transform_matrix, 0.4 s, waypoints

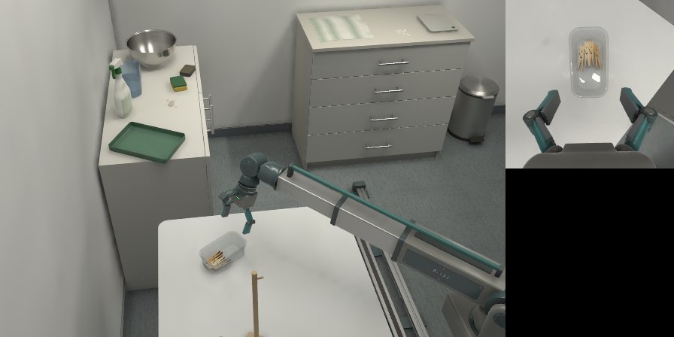R 743 -483 80, 31 22 -92, 58 -82 0, 96. Base. Camera 840 807 1388, -9 -77 -64, -99 12 0
matrix: 0.754 0.579 0.312 0.743 0.535 -0.816 0.221 -0.483 0.382 0.000 -0.924 0.080; gripper: 0.096
base: 0.000 0.000 0.000

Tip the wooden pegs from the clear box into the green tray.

matrix: 0.760 0.570 0.311 0.737 0.528 -0.821 0.215 -0.487 0.378 0.001 -0.926 0.066
